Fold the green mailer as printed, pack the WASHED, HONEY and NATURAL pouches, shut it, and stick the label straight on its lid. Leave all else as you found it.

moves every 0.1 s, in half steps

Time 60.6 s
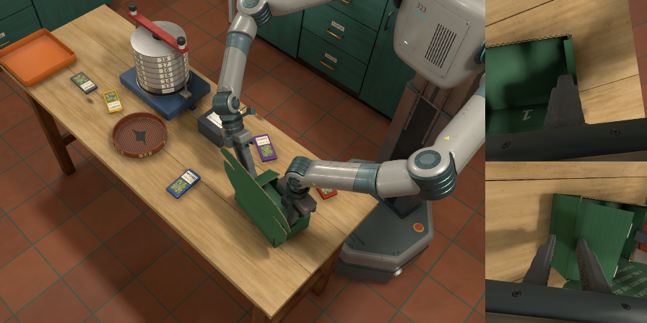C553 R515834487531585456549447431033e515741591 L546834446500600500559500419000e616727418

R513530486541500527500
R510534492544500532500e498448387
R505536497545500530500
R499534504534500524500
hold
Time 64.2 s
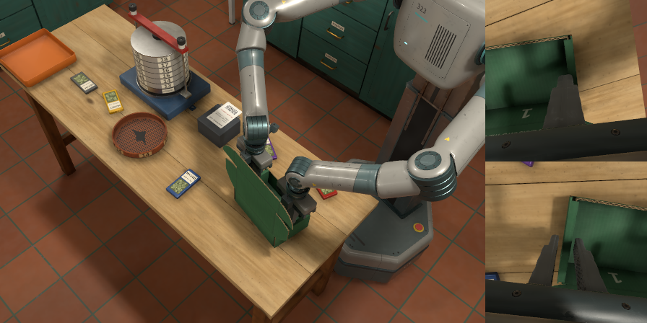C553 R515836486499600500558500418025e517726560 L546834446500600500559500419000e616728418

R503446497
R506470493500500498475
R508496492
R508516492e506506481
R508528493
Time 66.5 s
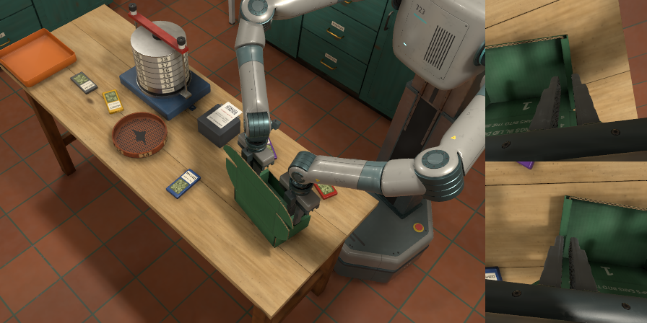C553 R517826485500600500559500419008e516720561 L548824444499600499559500420019e619719414

R511350541500484502500e479402559 L632458447489498514500e568460443
R509360553500476500525e483404570 L640480440489498514518e628466419
R502368564500470500500e487410577 L638492438490498516500e643482427
R497372571500464500512e489420588 L641496436490496516517e653494427
R486374573495456503500e494428603 L640494438488498516500e653494445
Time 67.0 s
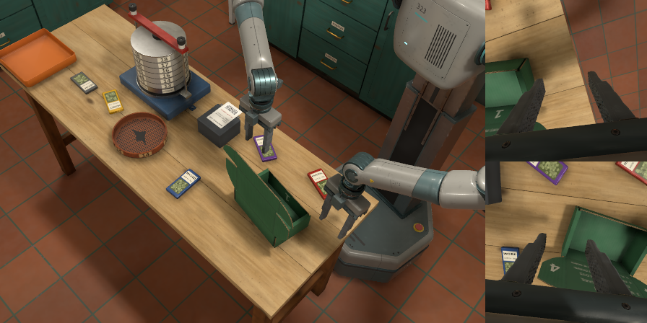C553 R518795496499600499572500430063e512699577 L577818431487599490561500421072e648711397

R474378574489448506505e499436618 L633494443489498514500e651498457
R459382575482440508500 L594496463e606500472
R449386573477436509504 L547498484497498503500e552502489
R442390571475432511500 Le513500497
R442396567475434511500 L500502500
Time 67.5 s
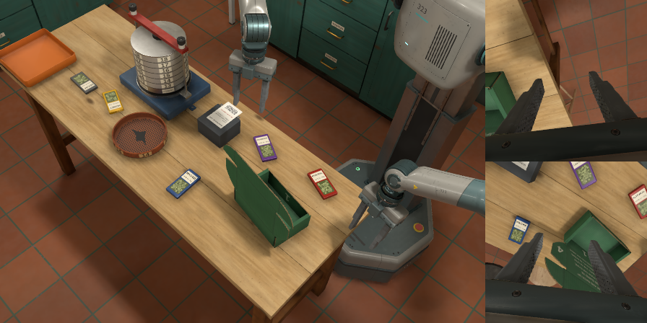C553 R509769512496599484595498468072e513688607 L595817424481597485562500421072e668711391

R461428549484454509500
R484464525493476505500
R499492506
R500500498500498500500
hold
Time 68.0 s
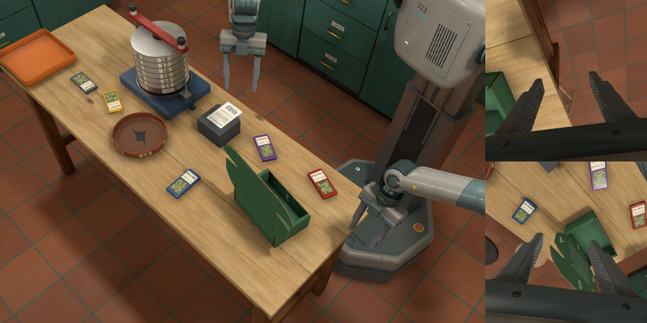C553 R504759517497597476599500489072e515687618 L595817424481597485562500421072e668711391

hold
R503502503
hold
R504504501
hold
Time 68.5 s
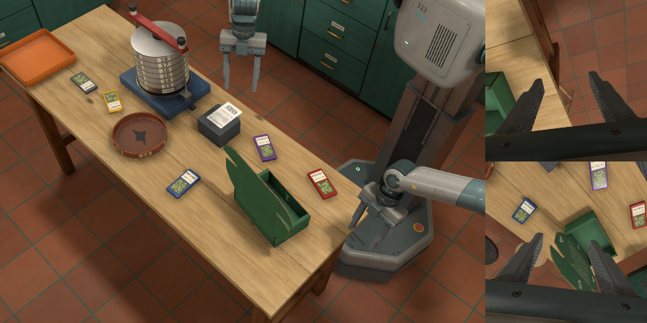C553 R504760518497597476599500489072e515688619 L595817424481597485562500421072e668711391

hold
hold
hold
R502502500 B501497501
B502491501
B503484502
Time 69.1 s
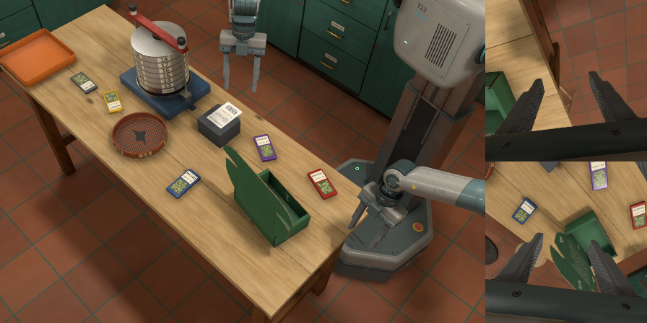C553 R503760518497597476599500489072e514688619 L594817424481597485562500422072e667711392

B504478503
B505472505
B506466505
B508460506
B509455507
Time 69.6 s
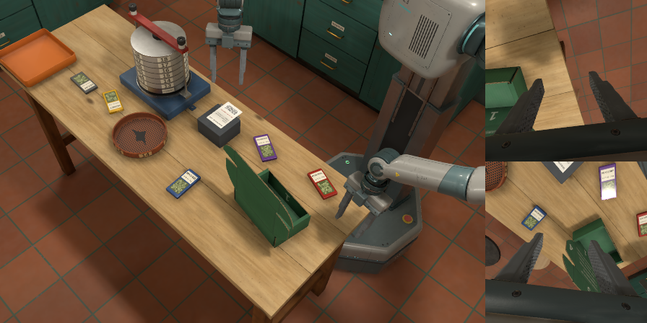C553 R492760526498597476600500490072e501688628 L585817434481597485563500423072e658711403

B510450508
B510445509
B511441509
B512437510
B513434510
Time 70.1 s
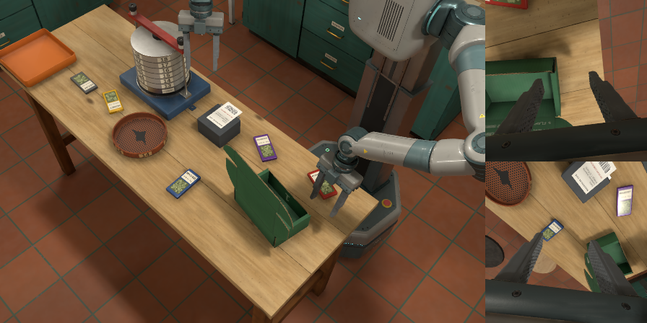C553 R471760542498597476600500494072e477688643 L567817452482597484566500425072e641711423

B514432511
B514430511
B514428511
B514426511
B515426511
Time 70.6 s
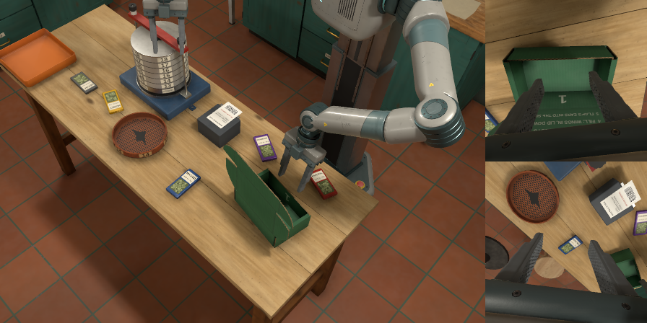C553 R444760560499597476600500498072e445688661 L543817474483597484569500427072e619711448

B515426511
B514427511
B514429512
B514431511
B513433510
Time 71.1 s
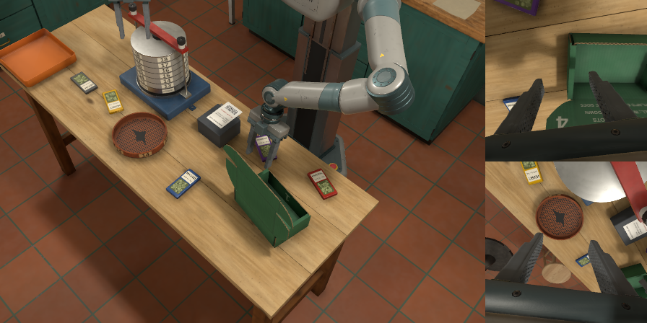C553 R417760575500597476600500502072e412688678 L520817494484597483572500430072e594711473

B512435510
B512439510
B512443509
B510447508
B509452507
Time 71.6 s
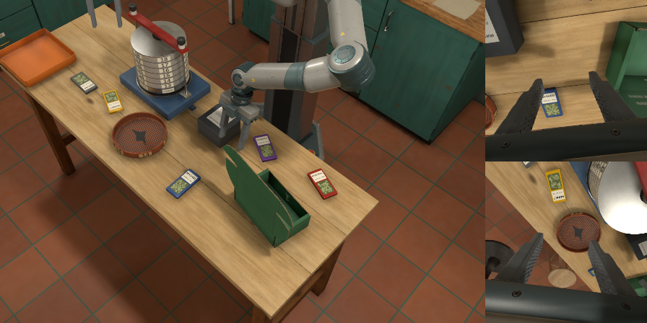C553 R390760590501597476600500505072e385688691 L495817513484597482574500433072e574711492

B508457507
B507463506
B506468505
B505475503
B504481503
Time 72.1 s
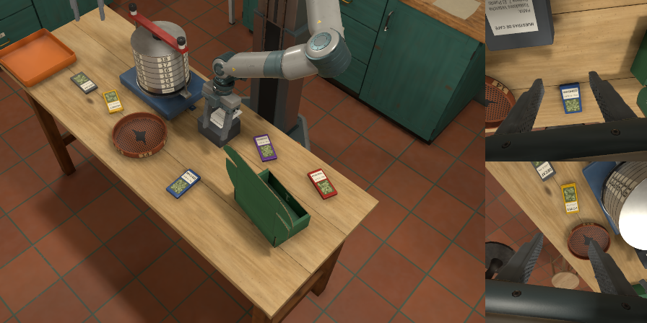C553 R376760598502597476600500507072e368688699 L482817523485597482575500434072e561711504

B502487502
hold
hold
hold
hold
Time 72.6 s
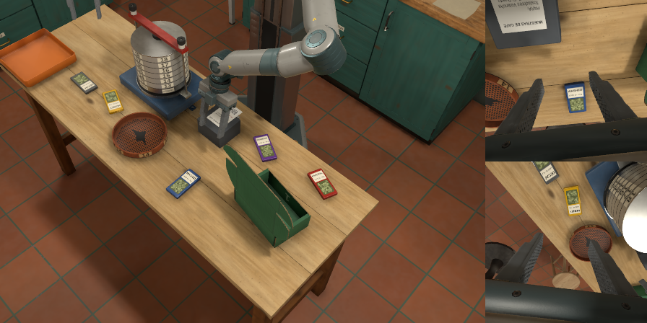C553 R374760599502597476600500508072e365688700 L480817524484597482576500435072e559711506

hold
hold
hold
hold
R512548492500484500500 L474508462
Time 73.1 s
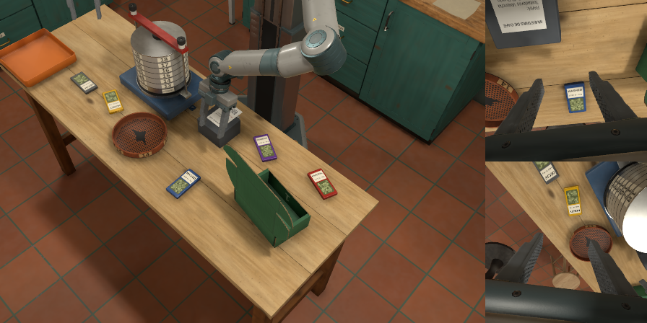C553 R373760599502597476600500508072e365688700 L480817524485597482576500435072e559711506

R520598484500468500500 L447514425
R525638479500456500500e490564459 L423520393e448500503
R524646476500454500500e491568455 L418524388e436506502
R523644480500462500500e496568454 L420528388e435512506
R522644484500472500500e497572456 L428540398e435528508
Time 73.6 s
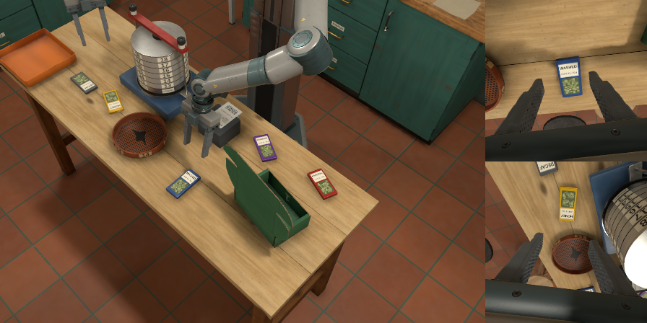C553 R377783595508597478595500532072e363700692 L468821506485597482576500435072e548712506

R515644487e503576460 L445572423e438550511
R508646490498492502500e502576462 L464598451498500502500e446566515
R506648491e506578462 L484584478e461556512
R506648491e509578459 L495546493
R508646493 L500514500
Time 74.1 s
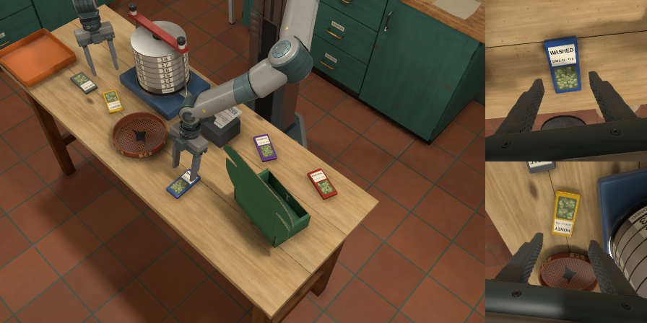C553 R379818592510597478591500542072e364716683 L458836493485597482576500435072e538722508

R508638493
R505596495
R502550498500502500500
hold
hold
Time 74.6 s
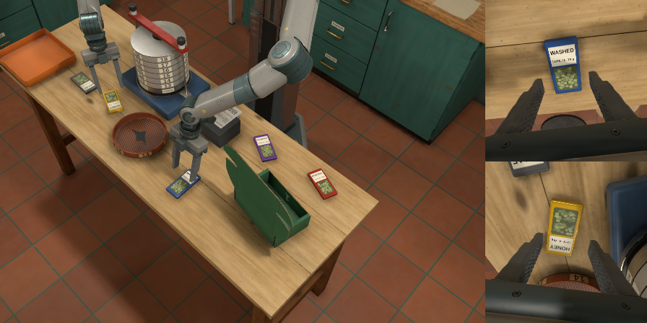C553 R380837591510597478591500541072e366728679 L458836493484597482576500435072e538722508

hold
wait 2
R500498500
hold
hold
R500500500
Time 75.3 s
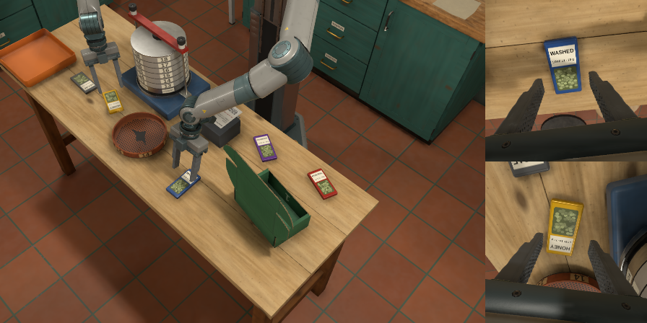C553 R380836591510597478591500541072e366728679 L458836493484597482576500435072e538722508

hold
hold
hold
R499522496 L500522500500500500503
R496544489 L496544499
R497564487 L496564499
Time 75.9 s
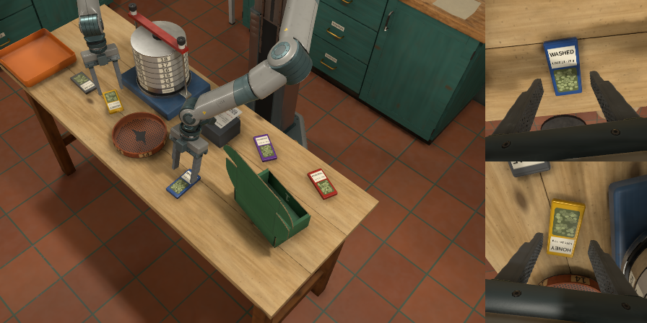C553 R380838590510597478591500541072e367730677 L458838493484597482576500435075e537724509

R497566487e515538470 L495566497500500502497
R499556494e513532478 L498556498
R502542498e510524484 L500542500
R502524500e506514491 L500524502
R502512502500500502497 L502512502498500500497
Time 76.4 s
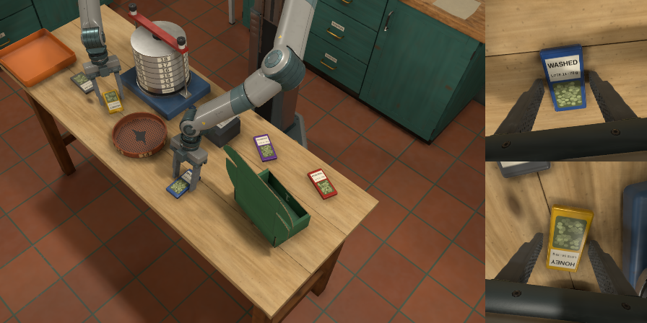C553 R379850588510597478591500541072e369736673 L457850492484597482576500435072e534732511

hold
R502502502500500500500 L502500500500500500497
R502500500500500500497
L502500500500500500497
R502500500500500500497
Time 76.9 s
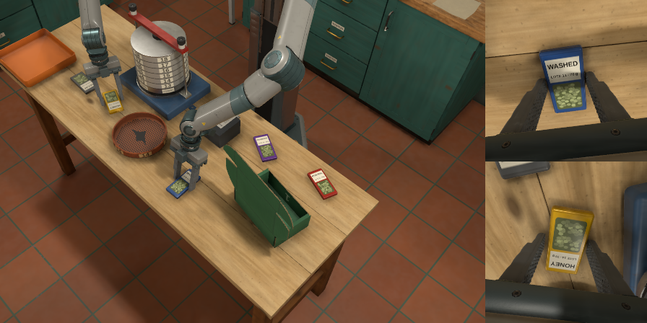C553 R379850588510597478591500541066e370736673 L457851492484597482576500435063e534732511

L502500502500500500497
R500500502500500500497
L502500502500500500497
R502500502500500500497
L500500500500500500497
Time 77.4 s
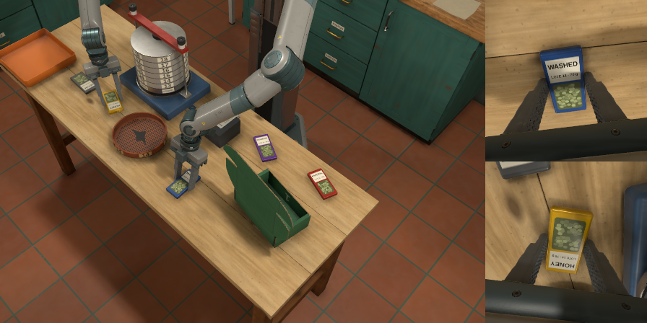C553 R379850588510597478591500541058e369736673 L457851492484597482576500434057e534732511

R502502502500500500497
hold
L502500502
hold
R502502500500500500497
R502494502 L502492500
R502452502 L502454500e506464491
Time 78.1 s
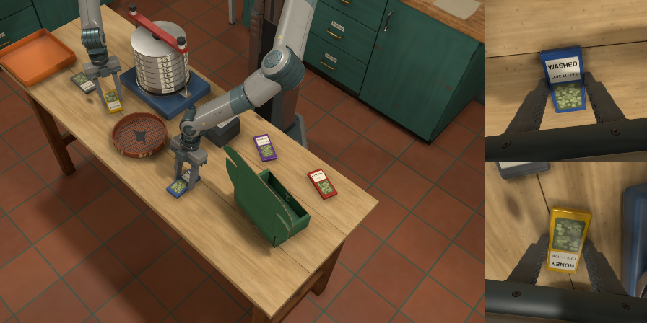C553 R379850588510597478591500541055e369736673 L457850492484597482576500434056e534732511

R499402504 L502408502e518434483
R497362505 L510374510e533414479
R498352508 L522370523e547416480
R500352508 L545394547e561432483
R499352506 L567422570e575444486
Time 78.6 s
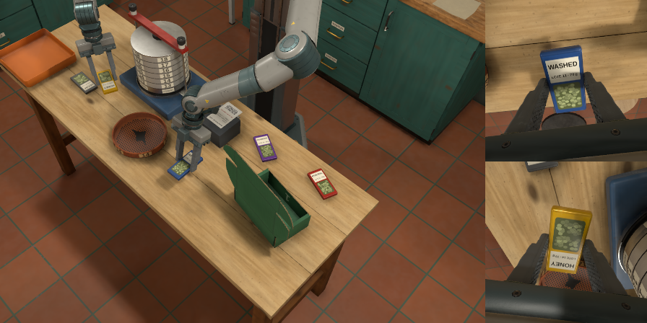C553 R379821589510597478591500541055e365720680 L461826497484597481576500435056e542716507

R499352506500500500500 L587452589e582464489
R498352508 L596468597e581478493
R500352508 L599478601e579490497
R499352506 L597480601e574496500
R501356506 L599482601e567498502
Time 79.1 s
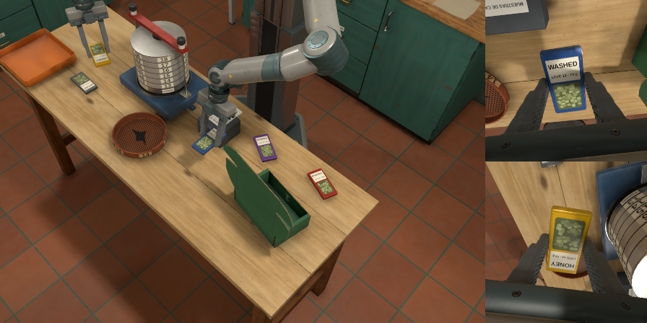C553 R378789590510597478591500541055e364703687 L481819518484597481576500434056e560711506

R499354506 L592484596
R498354508 L565490569
R499362506e508436512 L533494536
R499404506e507452508
R500452502
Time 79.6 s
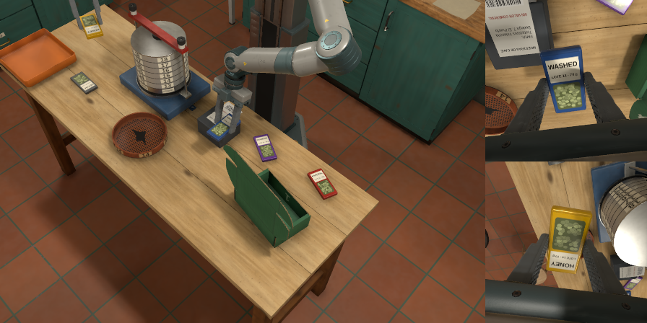C553 R378761591510597478591500541055e365689691 L491817528484597481576500435056e568712506

hold
hold
L502500502
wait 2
R502502502
hold
R503502503
hold
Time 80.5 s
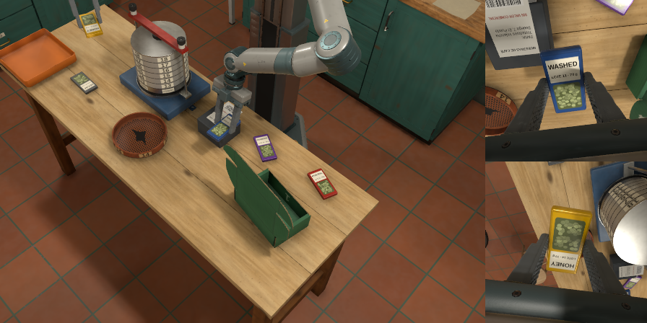C553 R378760591510597478591500541055e365689691 L491817528484597482576500434056e568712506

hold
hold
hold
B499504499
B498510498
B496518497
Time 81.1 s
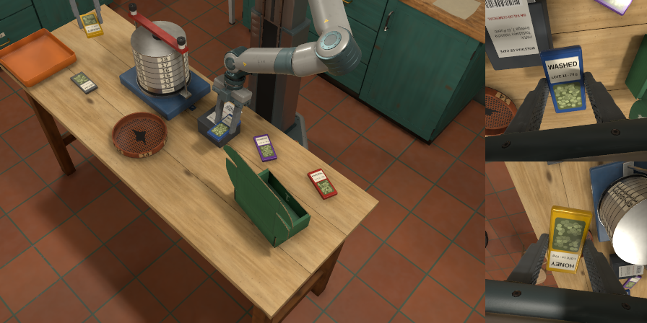C553 R378761591510597478591500541055e367689691 L492817528484597482575500434056e569712505

R506498499 B494525496
B493533494
B492539493
B490545492
B489550491
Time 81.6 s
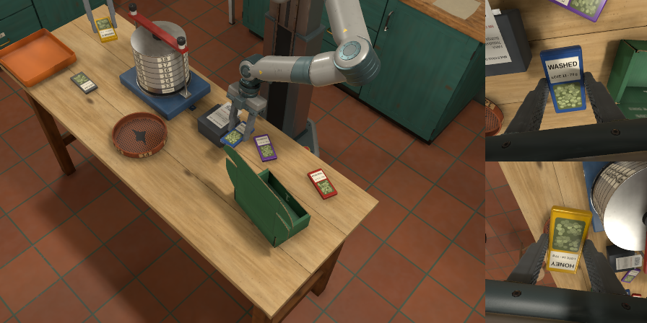C553 R393761585510597478592500539055e383689685 L505817519484597482574500433056e582712495

B488556490
B487560489
B486564489
B486567488
B486570488
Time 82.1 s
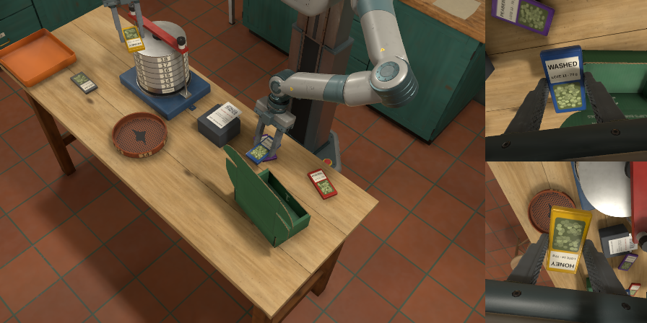C553 R418760573509597477594500535055e412689673 L527817502483597483571500430056e603712475

B485572487
B485572487
B484572487
B485571488
B485570488
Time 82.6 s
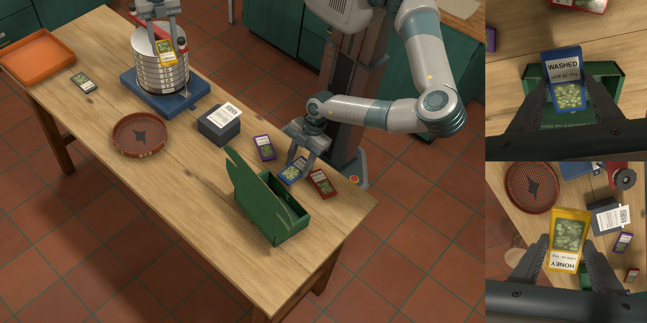C553 R447760557508597477595500531055e445689657 L553817481482597484568500426056e627712451

B486568488
B486565488
B487561489
B488556490
B489552491
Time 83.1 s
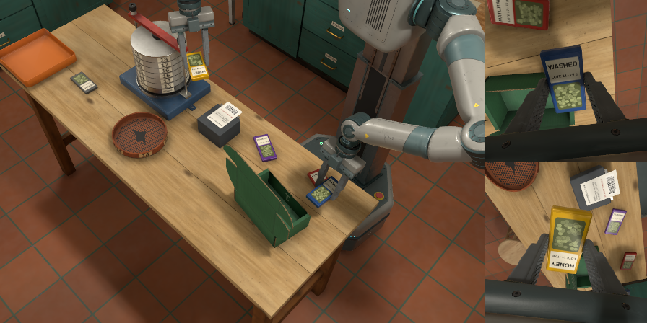C553 R471760542506597477596500527055e474689642 L574817462481597485565500424056e647712429

B490546492
B491540493
B493533494
B495526495
B496519496
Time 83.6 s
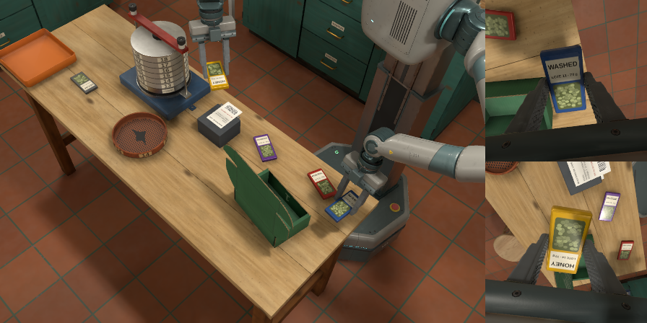C553 R486760532506597477597500524055e491689633 L586817450481597485563500422056e658712415

B497512498
hold
hold
hold
hold
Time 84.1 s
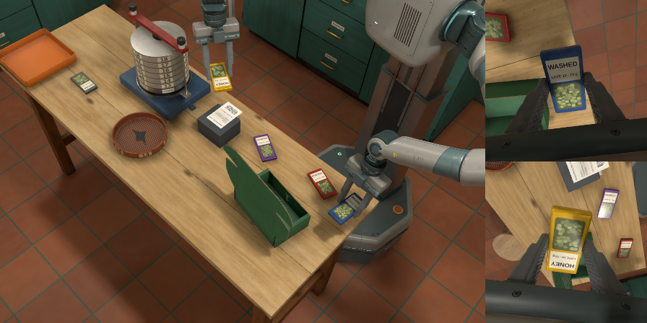C553 R487760531506597477597500524055e493689632 L588817449481597485562500422056e660712413

hold
hold
hold
hold
L493500505
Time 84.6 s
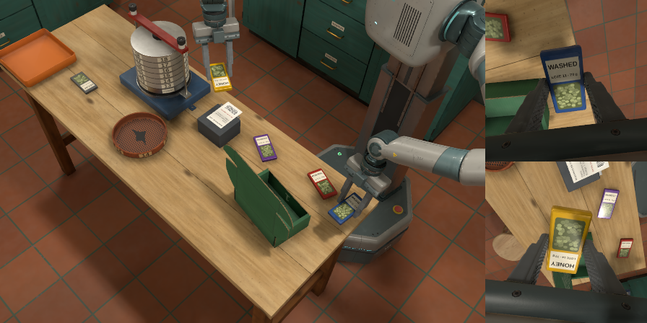C553 R488760531506597477597500524055e493689632 L588817449481597485562500422056e660712413

L454504515
L410506529500502500500
L373508540500504500500e361506527
L362508544e355504536
L359508545500504502500
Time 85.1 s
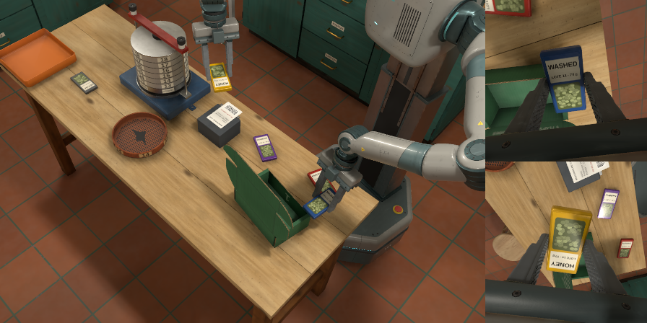C553 R487761531506597477597500524055e493689632 L566818455481597485561500421056e639713416

L362508544500504502500
L362508544500504502500
L364512542500504502500e382516560
L380534535500504502500e397530561
L402560526e416544557
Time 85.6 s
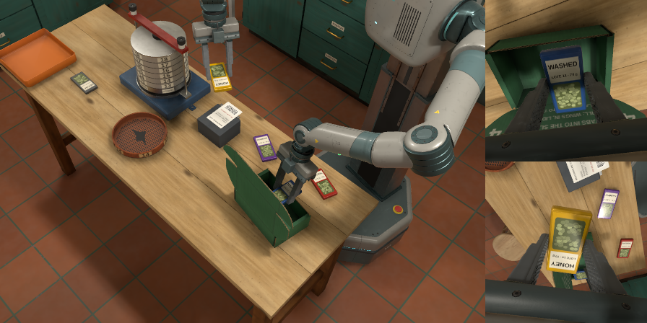C553 R487760531506597477597500524055e493689632 L537822463481597486559500419056e613716428

L440586514e445562545
L474602505e468570534
L496610499
L504608499
L504586499
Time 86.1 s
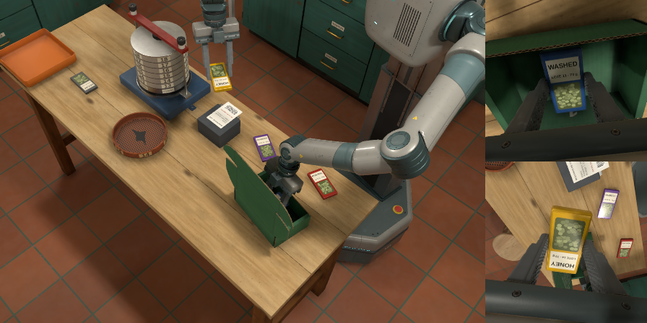C553 R488760531506597477597500524055e493689632 L531844464481597486559500419056e605731436

L504558501
L504530501
L502512500500502500516
hold
L502502498500500500500
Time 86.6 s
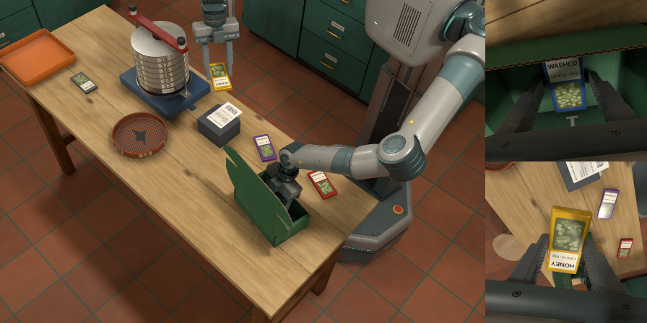C553 R488760531506597477597500524055e493689632 L531850465481597486558500419072e605736438

hold
R507504495500502500500 L502498500
R526530467502518500500 L502486500
R547560433504534501500 L502468500
R565584408504546499500e489514389 L502428498e502446482
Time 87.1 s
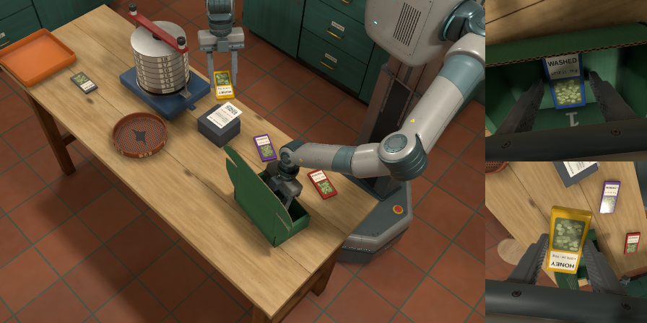C553 R491765527504597477599500515055e492689626 L531848465480597486559500419072e605735437

R572590397504550499500e494518376 L504390501500504500500e506420475
R571590399502552500500e500522369 L518370510500518498500e515404467
R571590401502552500500e507530364 L538382523501538494500e526408465
R571590401500552500500e516536360 L564422536500564490500
R571592399500552500500 L580462544501584488500
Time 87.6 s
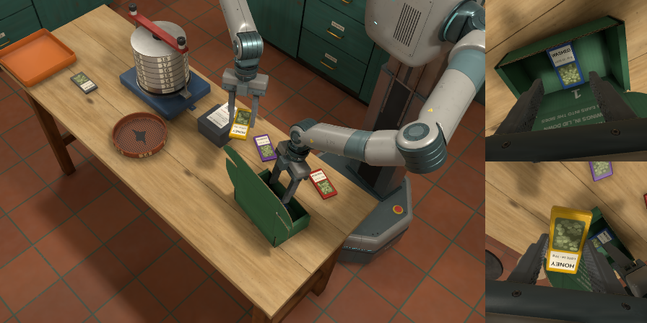C553 R507787502495598481596500473055e493694598 L538824468480598491536498407072e609717431

R569592398500552502500 L593490551503596488500
R571590399498552502500 L597498554505600489500e536470477
R571590401497552503500 L599500554504602493500e533472481
R571590401495554503500 L598500556505604497500e535478481
R568590402495554503500 L598502556506604499500e548504476
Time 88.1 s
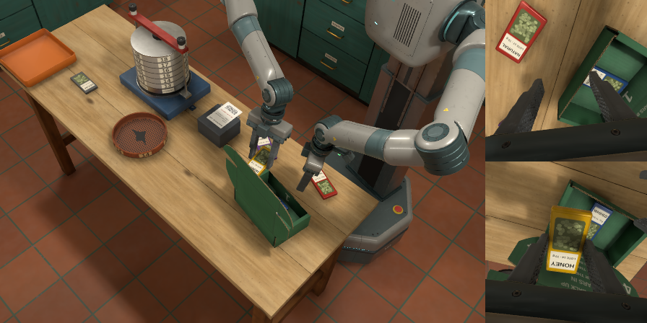C553 R522807480486598484578501438055e502707568 L558823480484599506461500408072e618711425

R566592402495552503500 L596502556508602502500
R554602413495544503500 L596504556507602506500e557522473
R540614431495534503500 L593516553508598508500e547528482
R519612459495520503500 L570556544507576508500e531554490
R508602483 L543592530505548505500e522588501
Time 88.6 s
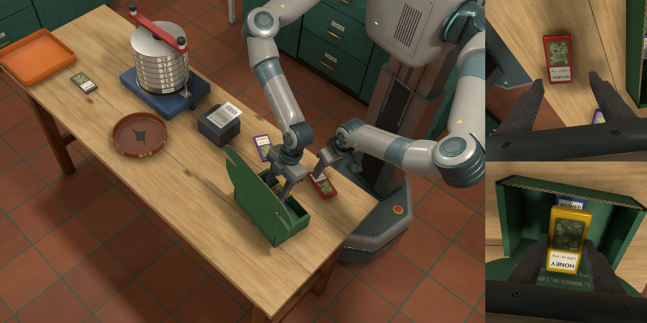C553 R532827465481597486559500419055e518726547 L576825490489597520413500450072e628715420

R498596498 L521586517502522502500e515586505
R497590503
R499572504
R501550504 L502502502
R502526502
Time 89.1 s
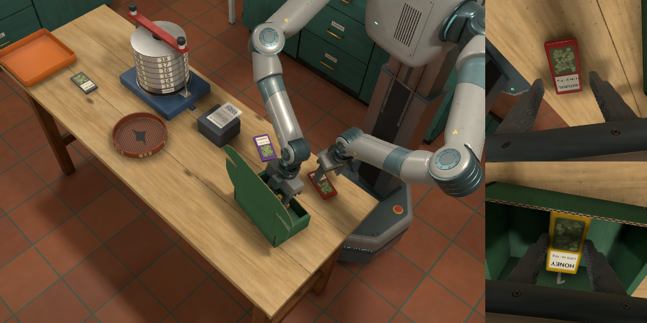C553 R532845464480597486559500419055e523738545 L578836492490597522409500459072e630726421

R502512502500500500517
hold
hold
hold
R500498502
R500488502
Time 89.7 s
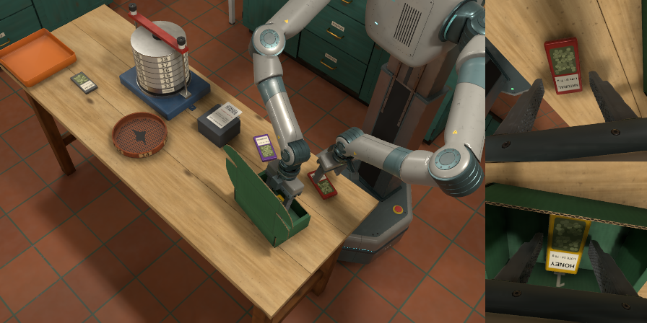C553 R532846464480597486559500419072e524739545 L578836492490597522409500459072e630726421

R500468502e490474500
R499424504e477446501
R498386510500496500500e460414516
R490376539500480498500e437404544
R478390575501460496503
